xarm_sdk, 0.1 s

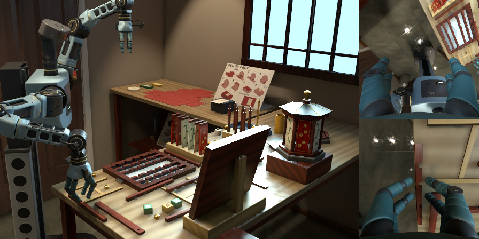R 188 -487 41, 0 0 -100, 83 55 0, 23, tips 18 -20 131, 19 20 131, -19 20 131, -19 -20 131. L 395 113 503, 0 0 -100, 0 -100 0, 112, tips 19 66 131, 19 -66 131, -19 -66 131, -19 66 131. Base. Camera 303 -1849 765, 17 94 -30, 98 -18 2
right.set_servo_cartesian([187.6, -487.1, 41.1, -179.9, -0.2, 123.6])
right.set_gripper_position(176)
right.move_thumb(18.4, -19.6, 131.2)
right.move_index(18.6, 19.6, 131.3)
right.move_middle(-18.6, 19.9, 131.3)
right.move_ring(-18.6, -19.9, 131.1)
left.set_servo_cartesian([395.3, 113.5, 503.2, -179.9, 0.1, 0.0])
left.set_gripper_position(850)
left.move_thumb(18.6, 66.1, 131.0)
left.move_index(18.6, -66.1, 131.0)
left.move_middle(-18.6, -66.1, 131.0)
left.move_ring(-18.6, 66.1, 131.0)
base.move(0.0, 0.0, 0.0)

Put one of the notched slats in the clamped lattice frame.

right.set_servo_cartesian([186.9, -487.4, 19.9, -179.8, -0.1, 123.6])
right.move_thumb(18.4, -19.4, 130.7)
right.move_index(18.6, 20.0, 131.3)
right.move_middle(-18.6, 20.1, 131.3)
right.move_ring(-18.6, -19.3, 131.4)
left.set_servo_cartesian([395.3, 113.3, 503.5, -180.0, 0.2, 0.0])
